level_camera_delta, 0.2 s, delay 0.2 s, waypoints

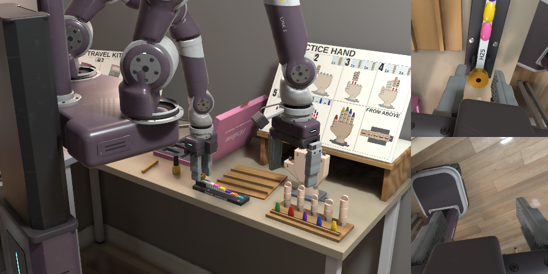R 182 482 1017, 0 100 0, 61 0 -80, 94. L -17 667 1396, -1 100 0, -63 -1 -78, 36. Base. Camera 1494, 0 37 93, 100 1 0

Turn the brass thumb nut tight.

R500500501500500500500 L500500501501394500500 B500500500
